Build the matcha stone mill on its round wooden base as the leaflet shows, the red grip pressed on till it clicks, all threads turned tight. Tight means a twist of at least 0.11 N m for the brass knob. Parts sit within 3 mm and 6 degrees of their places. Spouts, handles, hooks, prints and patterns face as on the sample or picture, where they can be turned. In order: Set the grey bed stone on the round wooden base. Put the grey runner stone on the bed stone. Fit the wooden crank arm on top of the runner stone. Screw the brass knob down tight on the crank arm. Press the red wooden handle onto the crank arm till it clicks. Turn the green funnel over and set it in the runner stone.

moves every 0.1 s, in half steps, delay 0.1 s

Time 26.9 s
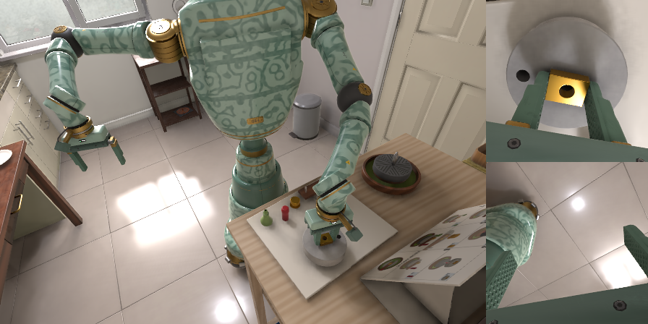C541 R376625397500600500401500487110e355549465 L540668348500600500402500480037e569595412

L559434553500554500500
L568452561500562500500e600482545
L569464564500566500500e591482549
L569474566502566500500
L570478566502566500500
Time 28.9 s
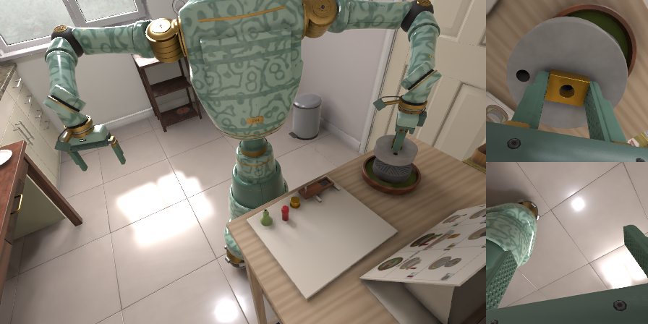C541 R377625398500600500401500487110e355549465 L610641413499600500550501587037e631563479

L522510522500522498500
L508506510
L501500502500502500500
L500496502
hold
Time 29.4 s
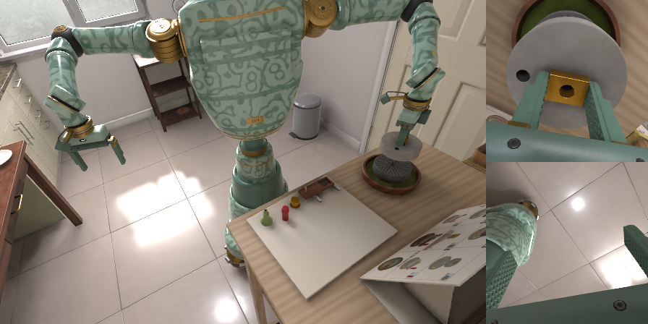C541 R377625398500600500401500487110e355549465 L616644419500600500566500575037e631559483

L500496502
L498504500
L496514499499500498500
L496522501
L498524501498500500500
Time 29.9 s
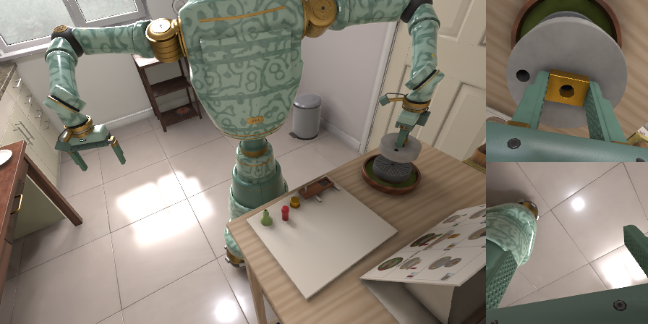C541 R377625398500600500401500487110e355549464 L616646419501600500566500575037e631560482

L500526500
L500532500
L500538502
L500538502
L498530501
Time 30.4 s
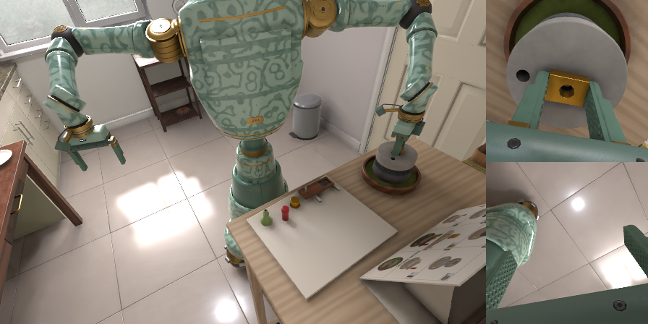C541 R377625398500600500401500487110e355549465 L616656419501600499566500575037e631564480

L500518502
L500506500
hold
hold
L500500502500500500531
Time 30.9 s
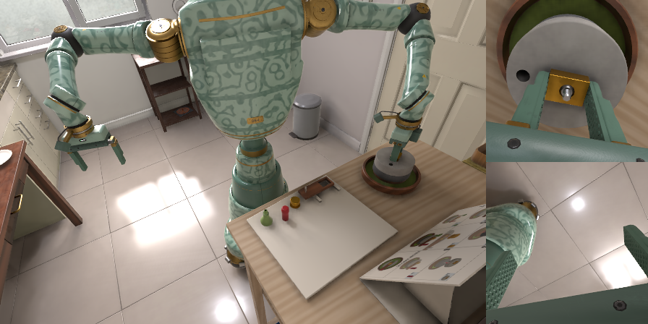C541 R377625398500600500401500487110e355549465 L616661419501600499566500575037e630568479

hold
hold
L500500500
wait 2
L500492500
L500480500
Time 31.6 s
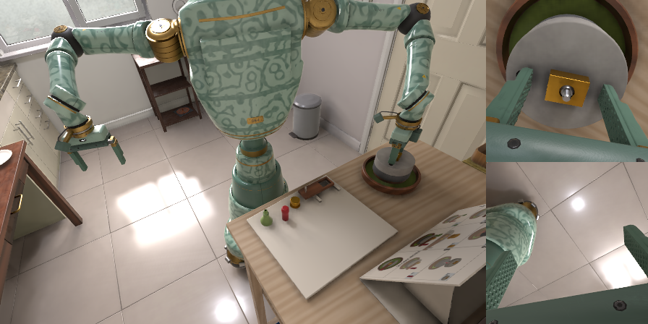C541 R377625398500600500401500487110e355549464 L616661419501600499566500575068e630568479

L490464500500508500500
L472452495500522500500
L455458491500538500500
L437482489500552500500
L423502486500560500500
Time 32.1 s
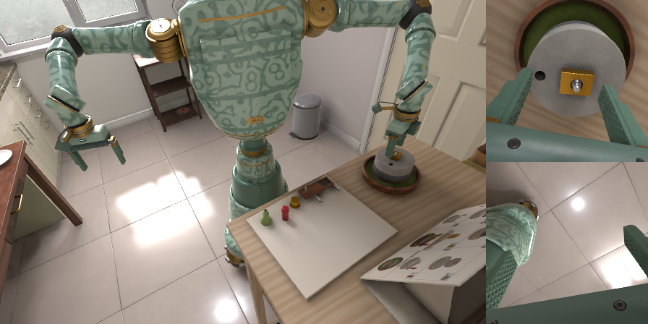C541 R377625398500600500401500487110e355549464 L611652418501600499577500564068e631565480

L421510485502562500500
L421510485502562500500
L421512487500562502500
L421512487500562502500
L421512485500562500500e481546452
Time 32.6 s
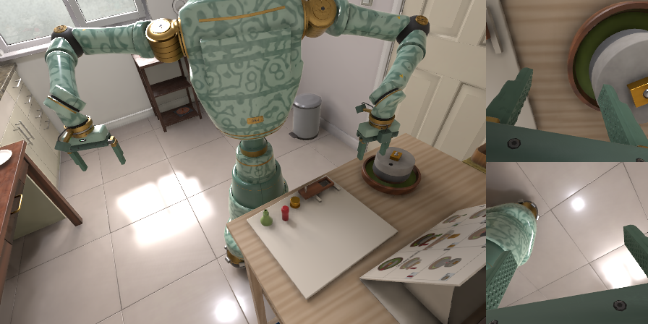C541 R377625398500600500401500487110e355549464 L590654414500600499599500512068e628576471

L421512485500562500500
L421512485500562500500
L421512485500562500500
L421512487500564500500
L423512488500562500500
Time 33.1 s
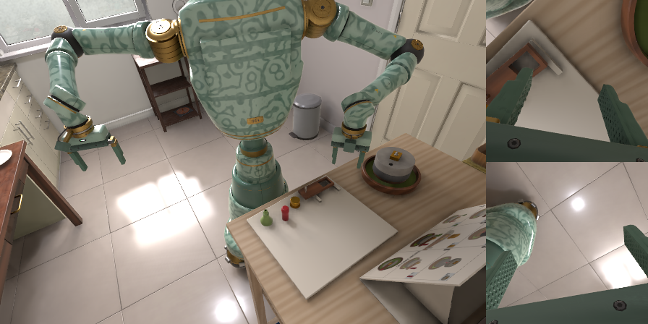C541 R377625398500600500401500487110e355550465 L568658410500600500589500455068e621589458

L423516486500560500500
L427528487502558500500
L439546489500550500500
L456552494500534502500
L480542497500516502500
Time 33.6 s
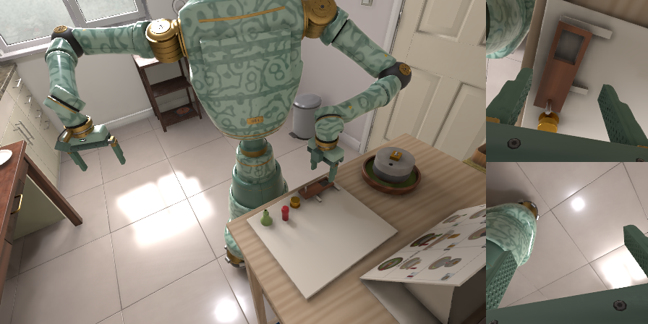C541 R377625398500600500401500487110e355550465 L550663406501600500556500417068e609601445

L496526501
hold
hold
hold
L502506500
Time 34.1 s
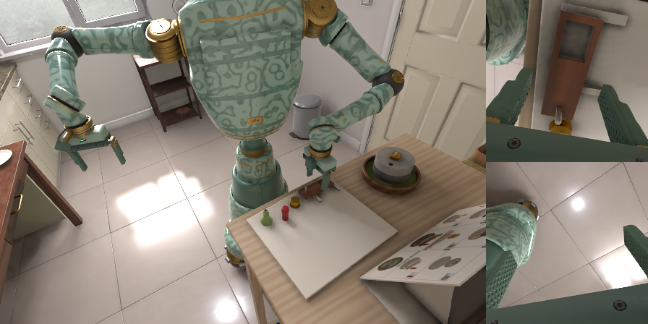C541 R377625398500600500401500487110e355550465 L546671406500600500546500411068e606604445

L502516500
L502528500
L502534500
L502530500
L500520502
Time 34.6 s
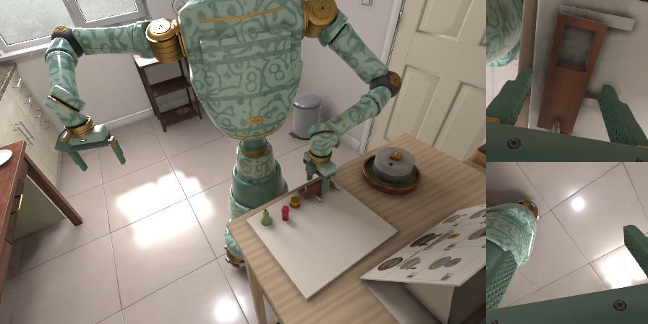C541 R377625398500600500401500487110e355550465 L547678406500600500547500411068e605606446

hold
L500502500
hold
hold
L500500500500500500460
L500500500500500500460
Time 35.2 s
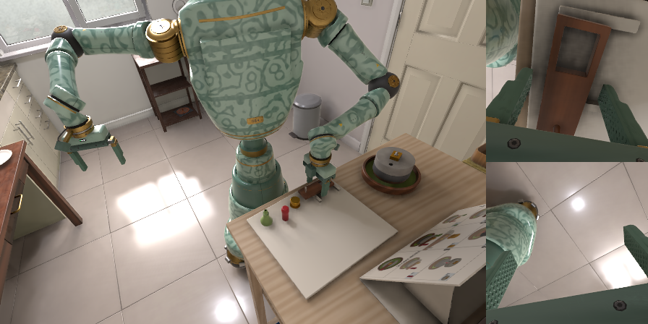C541 R377625398500600500401500487110e355550465 L547680406500600500547500411068e604607447

L500498502500500500460
L500498502500500500490
L500500500500500500490
L500500500500500500490
hold
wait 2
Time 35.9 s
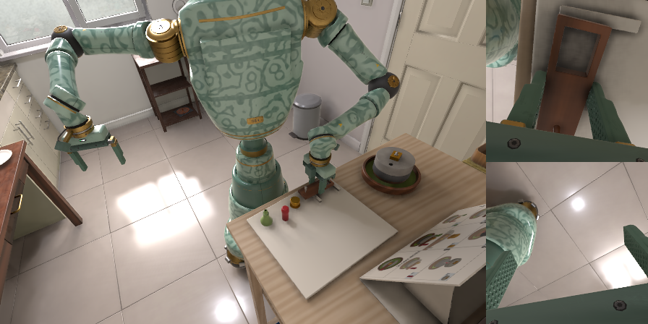C541 R377625398500600500401500487110e355550465 L546680406500600500547500411042e604607447

hold
L502484500
L502466500500498500500
L508440502500490500500
L519424505500476500500
L533424508500458500500
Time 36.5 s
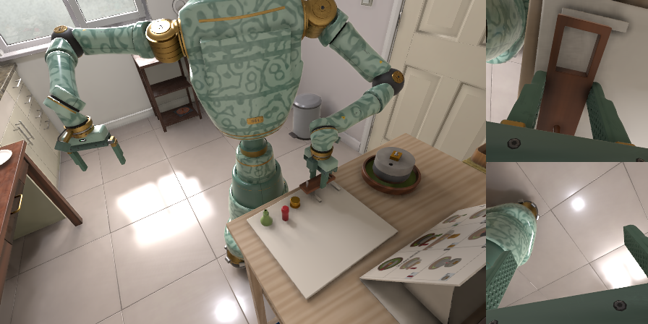C541 R377625398500600500401500487110e355550465 L548670406500600500551500414042e606604446

L544442513502442499500
L550460514502436499500
L550472514500434500500
L548482514500434500500
L549488512500436500500
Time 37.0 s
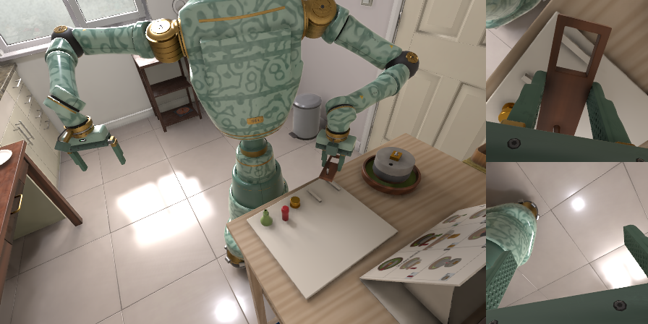C541 R377625398500600500401500487110e355550465 L560658409500600500589500454042e616594451

L549492512500436500500
L549492512500434498500
L548490514502436499500
L548490514500436500500
L548490514500436500500
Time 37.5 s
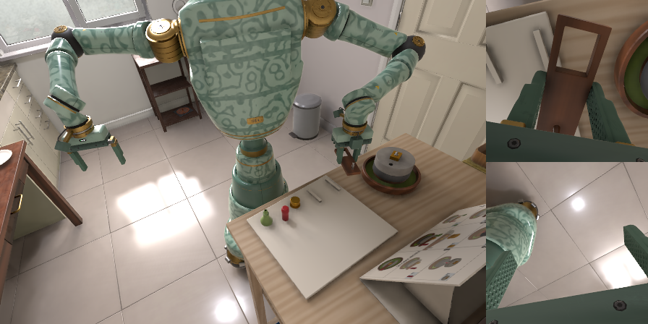C541 R377625398500600500401500487110e355550465 L573655413500600500599500513042e623586460

L548490514500436498500
L548490514500436498500
L549490512500436500500
L549490512500436500500
L548490514500436500500
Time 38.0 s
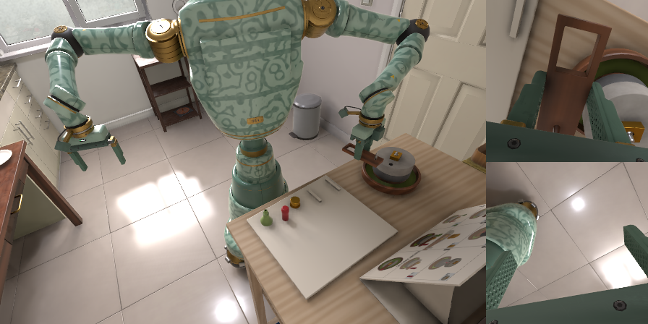C541 R377625398500600500401500487110e355550465 L586653416500600500574500568042e628577470

L548490514500436500500
L548490514500436500500
L549490512500436500500
L549490512500436500500
L548492514502436499500
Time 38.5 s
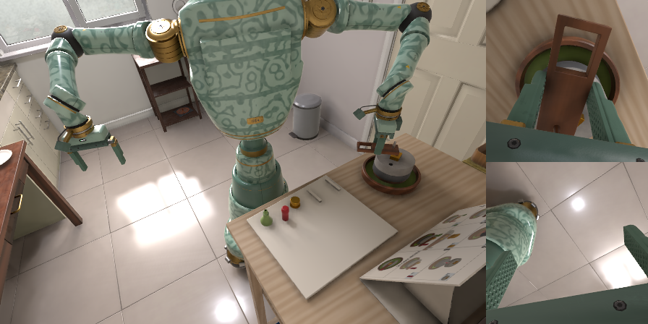C541 R377625398500600500401500487110e355550465 L599650420500600500521500598042e630567478

L548492514502436499500
L548490514500436500500
L550490514500436500500
L549496512500436500500
L549504512500436498500
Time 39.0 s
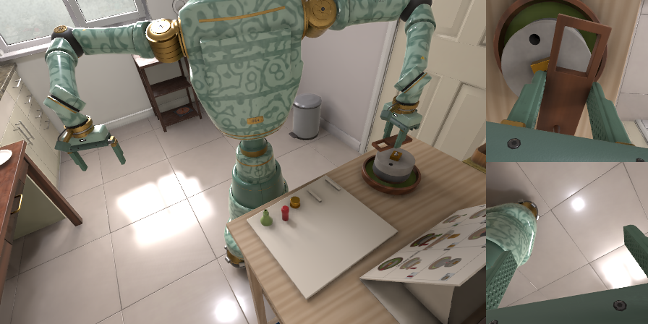C541 R377625398500600500401500487110e355550465 L612648423499600500462500592042e631559483

L546518513500440498500
L542528512500446500500
L525532508500466500500
L509530504500486500500
L502518500499496498500
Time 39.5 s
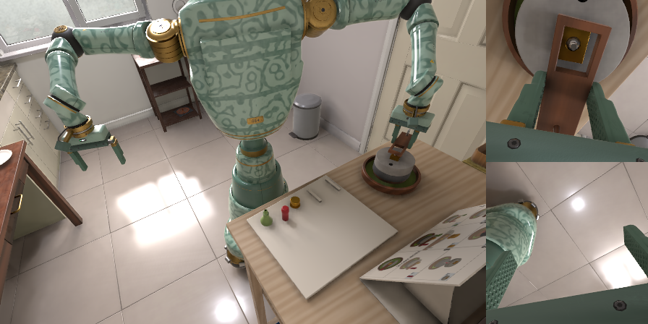C541 R377625398500600500401500487110e355550465 L622655426499600500425499566042e631558485

hold
L500498500500500500500
L500498500
hold
hold
hold
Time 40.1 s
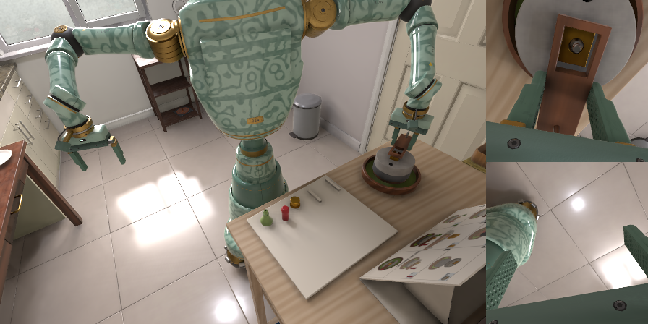C541 R377625398500600500401500487110e355550465 L622656426500600500424500566042e631559484

L500504500
L499508498498500500500
L499508498
L500504500
L502502500
hold
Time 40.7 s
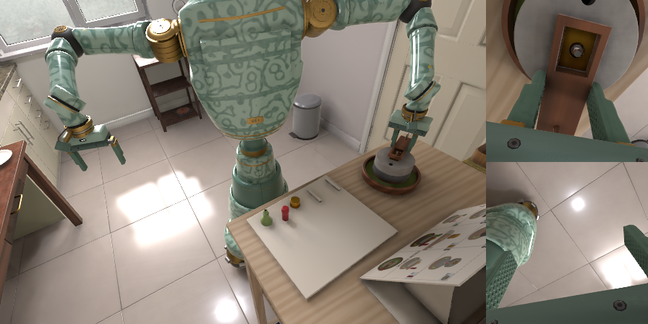C541 R377625398500600500401500487110e355550465 L622658425500600499424501566042e631560484

hold
L501500502
hold
L499500504
hold
L498500501
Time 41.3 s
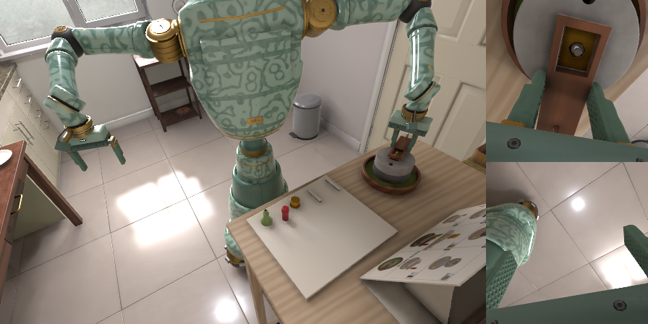C541 R377625398500600500401500487110e355550465 L622658426500600499424501565042e631560484

hold
L499500498
hold
hold
L500502500
L502504500
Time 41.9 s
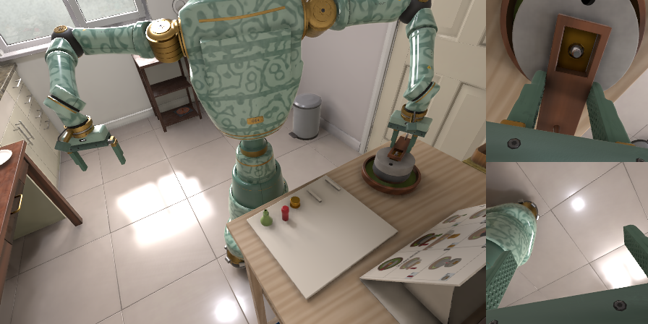C541 R377625398500600500401500487110e355550465 L622658425500600499424501566042e631560484

hold
hold
hold
L500504500
L500508500
L500508500
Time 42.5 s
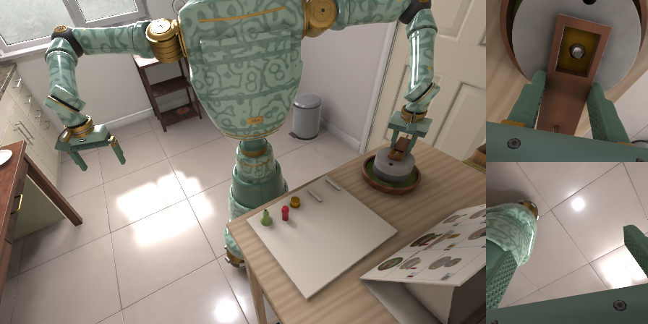C541 R377625398500600500401500487110e355550465 L622659425500600499424501566042e631561483

L500506500
L500504500
hold
hold
L500500502500498500522
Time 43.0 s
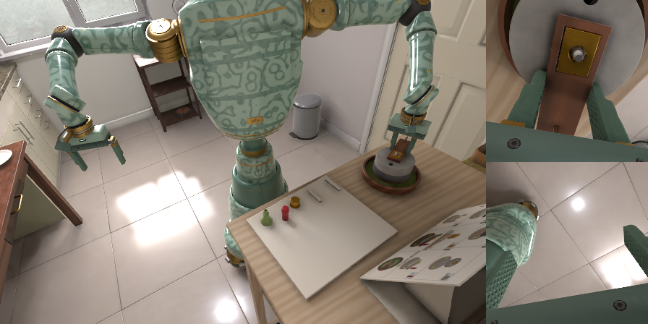C541 R377625398500600500401500487110e355550465 L622661425500600499424501566042e631562483

hold
hold
L500498500
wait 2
L500498500
L500486500
L494470499
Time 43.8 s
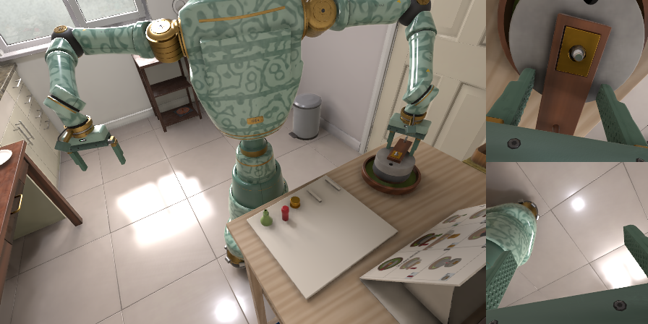C541 R377625398500600500401500487110e355550465 L622661425500600499424501565064e631562483

L473456492500496500500
L449454482500490500500
L422476473500484500500
L401500466502482500500
L396514463502480500500
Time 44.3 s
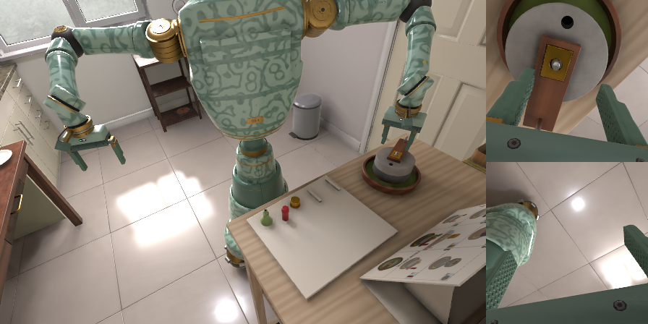C541 R377625398500600500401500487110e355550465 L615652423501600499421501561064e631561482

L396516463500480500500
L394516462500480500500
L395518465500480500500e471572431
L395518465500478500500
L396516463500478500500
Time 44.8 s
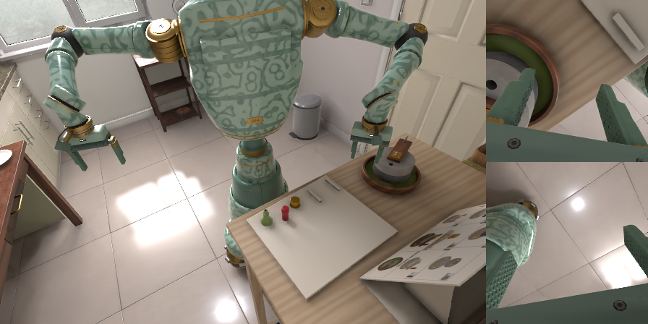C541 R377625398500600500401500487110e355549465 L584656412501600500410501544064e626581467

L395518465500480502500
L395516465500480502500
L393518464500480500500
L394516462500480500500
L396516463500480500500
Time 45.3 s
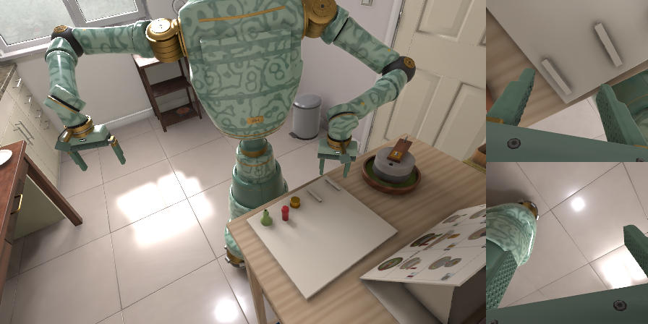C541 R377625398500600500401500487110e355549464 L555661402500600500403500526064e611598446

L399518466500480502500
L405522469498480501500
L414528473498484501500
L443530480500490502500
L471530491500494500500
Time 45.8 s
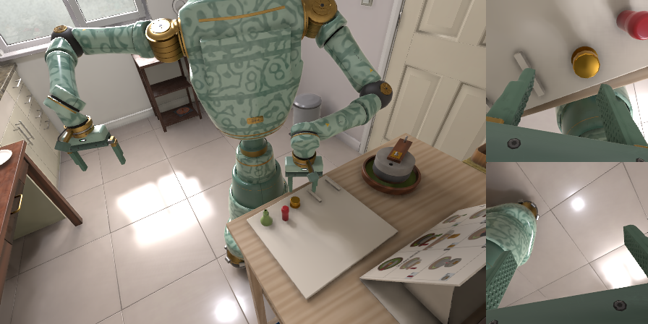C541 R377625398500600500401500487110e355549464 L529667392500600500400500508064e590607431

L492518498
hold
hold
hold
L502508500500496502500
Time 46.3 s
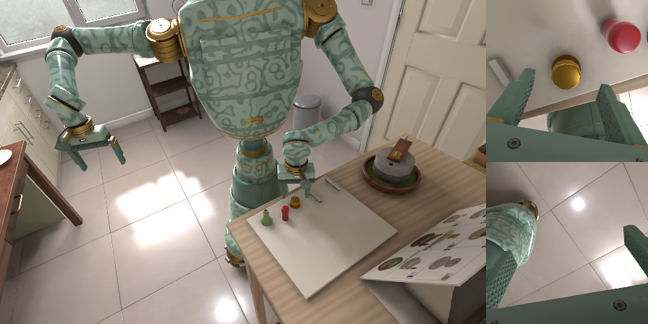C541 R377625398500600500401500487110e355549464 L525671391500600500400500506064e585609430

L501520502500494502500
L501532504500492500500
L501540504500492500500
L500536502
L500524500
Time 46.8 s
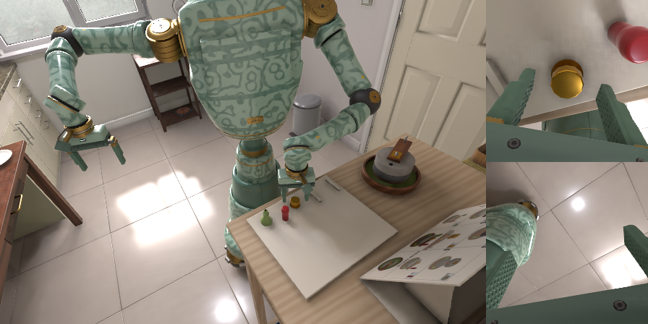C541 R377625398500600500401500487110e355549464 L525678392500600500400500500064e584612432

L500510500
hold
hold
L500500500500500500465
hold
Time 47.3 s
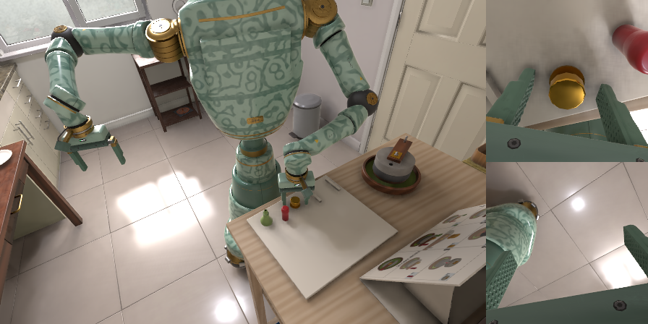C541 R377625398500600500401500487110e355549464 L525681392500600500400500500064e583613433

hold
hold
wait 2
L500486500
L504470501500498500500
L513446505500490500500
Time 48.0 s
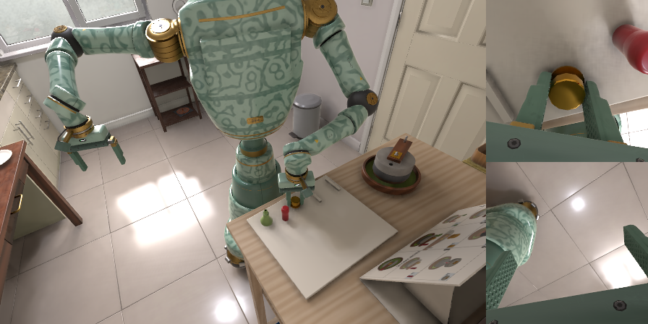C541 R377625398500600500401500487110e355549464 L525680392500600500400500500033e583613433

L529428509500480500500
L554428515500464500500
L577438523502450499500
L586452527502442499500
L590464528500436500500
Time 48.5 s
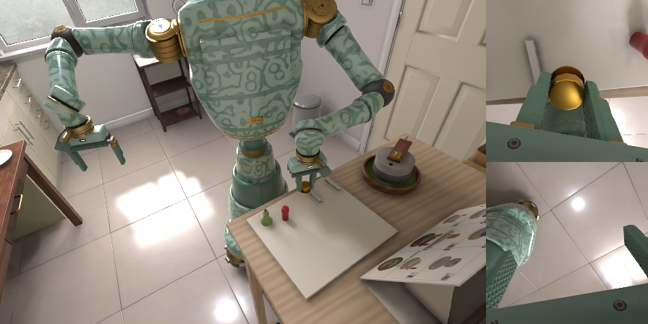C541 R376625398500600500401500487110e355549464 L536664395500600499403500475033e596605435

L592474528500436500500
L594478529502436500500
L592482528502436499500
L592484528500436498500
L590482528500438500500
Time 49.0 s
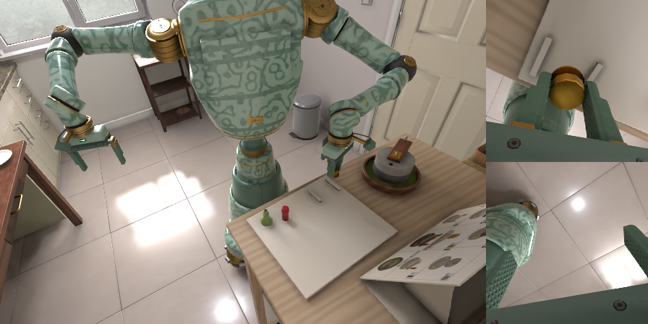C541 R377625398500600500401500487110e355549464 L560657402500600500434500425033e615594449

L590482528500438500500
L590484528502438500500
L590484526500438498500
L590482526500438498500
L588482527500440500500
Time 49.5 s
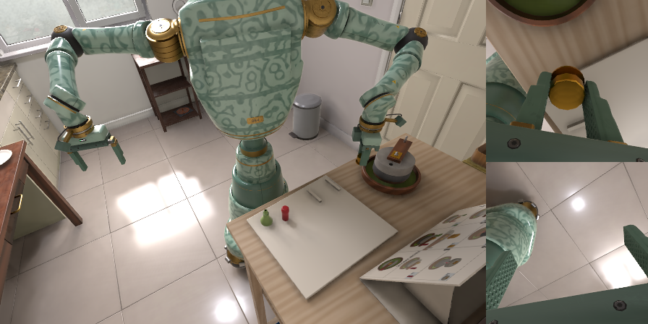C541 R377625398500600500401500487110e355549465 L585652409500600499488499401033e627580466

L590486528500438500500
L590488528500438498500
L584494526500442498500
L575500522500448500500
L552508516500464500500
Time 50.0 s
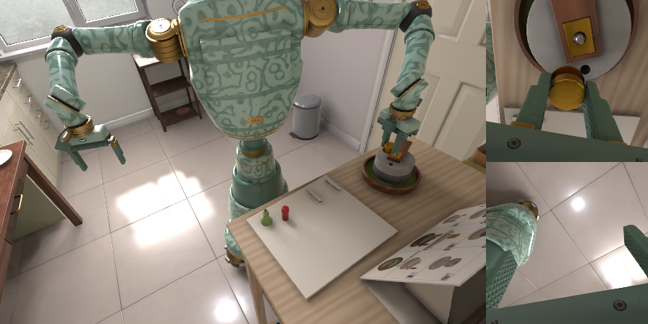C541 R377625398500600500401500487110e355549465 L609649416501600499543499410033e631565479

L531514509500480498500
hold
L502502500
L500498502500500500500
hold
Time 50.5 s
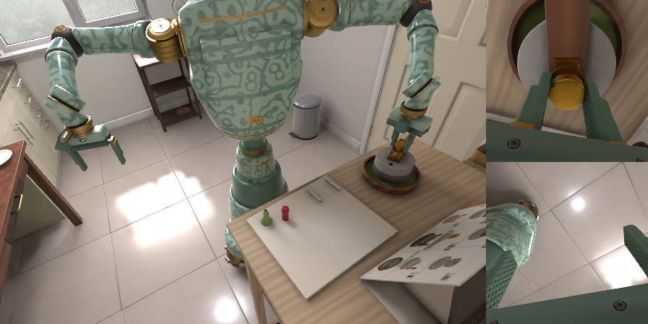C541 R377625398500600500401500487110e355549464 L617651419501600500559499419033e631562481

L500500500
L498506500
L499510498
L498512500500500502500
L500512500
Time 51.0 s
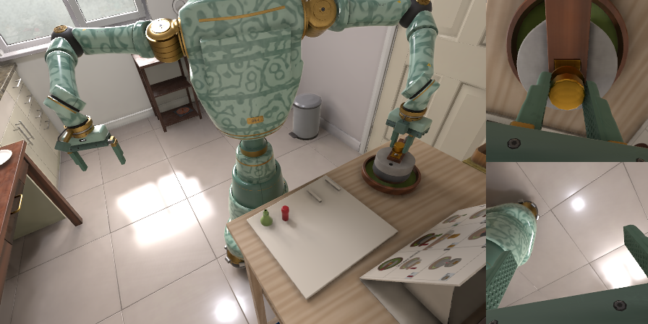C541 R377625398500600500401500487110e355549464 L616653419501600500559499419033e631563481

L500508500
hold
hold
hold
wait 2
Le499508506
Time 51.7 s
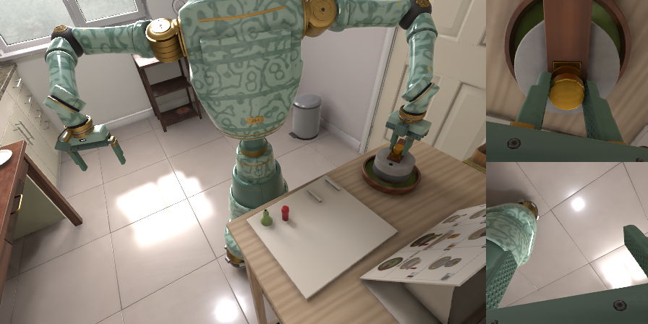C541 R377625398500600500401500487110e355549464 L616655419500600500559500419033e631564480

hold
L500500502
Le499508506
hold
Le498512508
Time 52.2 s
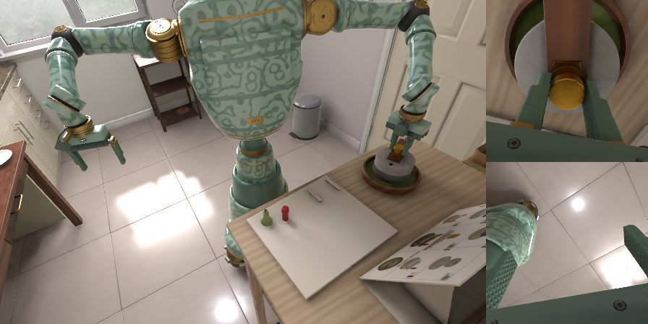C541 R377625398500600500401500487110e355549465 L616654419500600500559500419033e630566481

L500502500
L500504502500506500500
L500502500500528500500
L500500500500554500500
L500500500500580500500
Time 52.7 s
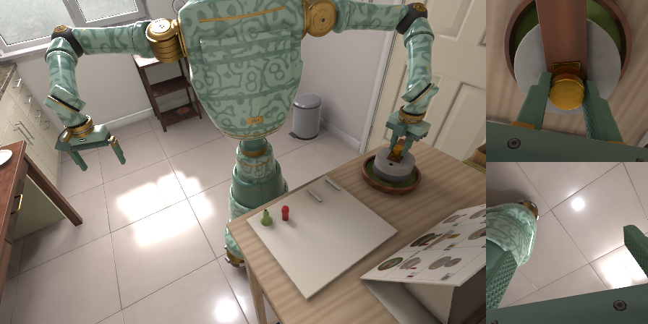C541 R377625398500600500401500487110e355549465 L616655419500600500547500412033e630568482

L500500500500596500500
L500500500500602500500
L500500500500606500500
L500500500500604500500
L500500500500604502500
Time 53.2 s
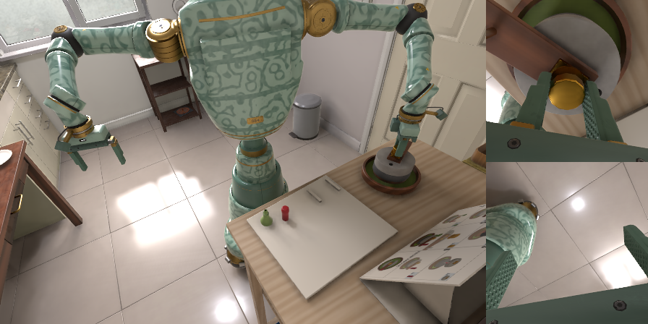C541 R377625398500600500401500487110e355549465 L616655419500600500459500409033e630569482

L500500500500606502500
L500500500500604500500
L500500500498604500500
L500500502500606502500
L500500502500604502500
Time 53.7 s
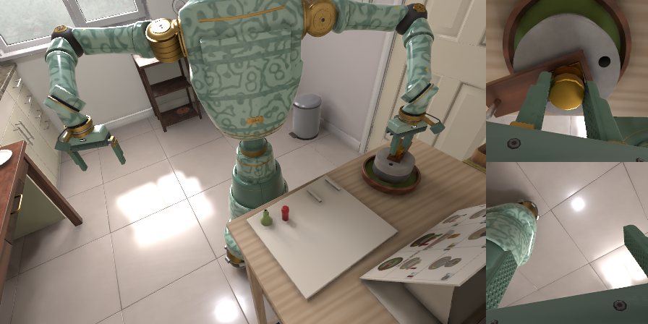C541 R377625398500600500401500487110e355549465 L616655418500600500402500482033e630569482

L500500502500604502500
L500500502500606500500
L501500502500604500500
L502500500500604500500
L502500500500604500500
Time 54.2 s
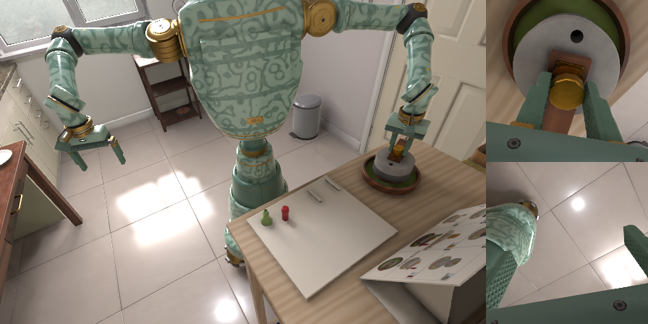C541 R377625398500600500401500487110e355549465 L616655419500600499430500571033e630568482

L502500500500606500500
L502500500500604500500
L502500500500604500500
L502500500500604500500
L502500500500604500500
